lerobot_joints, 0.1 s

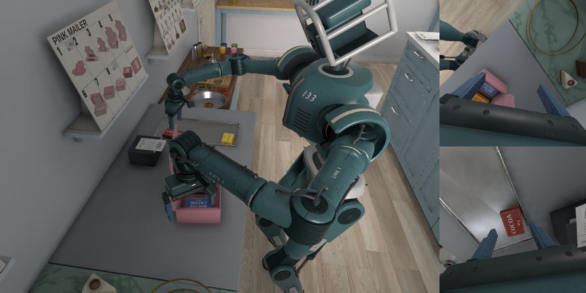R joints 67 52 -72 76 72 -83 49, 543 -374 90, 8 -5 -100, 43 90 -1, 68. L joints 93 52 -86 96 93 -97 -22, 483 266 234, -1 1 -100, 92 39 0, 110. Torso joints 419. Base. Camera 466 807 869, -9 -78 -62, -99 11 0
{"right_j1.pos": 67.1, "right_j2.pos": 52.0, "right_j3.pos": -71.9, "right_j4.pos": 76.4, "right_j5.pos": 72.4, "right_j6.pos": -83.1, "right_j7.pos": 48.6, "right_grip.pos": 62, "left_j1.pos": 93.2, "left_j2.pos": 51.6, "left_j3.pos": -85.7, "left_j4.pos": 95.9, "left_j5.pos": 92.7, "left_j6.pos": -97.1, "left_j7.pos": -22.2, "left_grip.pos": 100, "t1.pos": 418.7, "forward.pos": 0.0, "left.pos": 0.0, "turn_left.pos": 0.0}

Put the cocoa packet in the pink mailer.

{"right_j1.pos": 66.6, "right_j2.pos": 49.4, "right_j3.pos": -72.1, "right_j4.pos": 68.8, "right_j5.pos": 71.7, "right_j6.pos": -80.4, "right_j7.pos": 43.8, "right_grip.pos": 62, "left_j1.pos": 93.3, "left_j2.pos": 51.7, "left_j3.pos": -85.7, "left_j4.pos": 96.0, "left_j5.pos": 92.8, "left_j6.pos": -97.2, "left_j7.pos": -22.2, "left_grip.pos": 100, "t1.pos": 418.8, "forward.pos": 0.0, "left.pos": 0.0, "turn_left.pos": 0.0}
